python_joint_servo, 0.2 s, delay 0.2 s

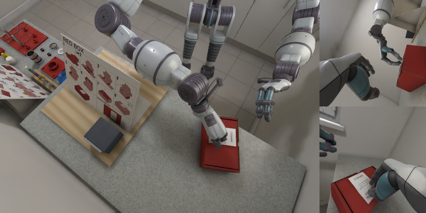R joints 57 34 -67 99 42 -46 40, 694 45 949, 5 29 -95, 87 45 18, 11, tips 22 42 153, 30 74 155, 6 74 155. L joints -4 37 -12 117 6 7 -13, 603 218 1012, 96 -6 -28, -17 69 -70, 50, tips 21 -23 153, 30 -93 154, 6 -93 154. Torso joints 569. Base. Camera 870 -153 1620, -37 -8 -93, -16 99 -2
right.servo_j([1.000, 0.586, -1.177, 1.728, 0.728, -0.809, 0.702])
right.gripper.move(0.011)
right.move_thumb(0.022, 0.042, 0.153)
right.move_index(0.030, 0.074, 0.155)
right.move_middle(0.006, 0.074, 0.155)
left.servo_j([-0.065, 0.650, -0.204, 2.045, 0.102, 0.115, -0.235])
left.gripper.move(0.050)
left.move_thumb(0.021, -0.023, 0.153)
left.move_index(0.030, -0.093, 0.154)
left.move_middle(0.006, -0.093, 0.154)
torso.move(0.569)
base.move(0.000, 0.000, 0.000)

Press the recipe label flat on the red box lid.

right.servo_j([0.993, 0.585, -1.179, 1.722, 0.720, -0.800, 0.701])
right.gripper.move(0.023)
right.move_thumb(0.019, 0.030, 0.155)
right.move_index(0.030, 0.075, 0.155)
left.servo_j([-0.062, 0.651, -0.203, 2.041, 0.102, 0.118, -0.235])
left.gripper.move(0.051)
left.move_thumb(0.021, -0.022, 0.153)
left.move_middle(0.006, -0.094, 0.154)
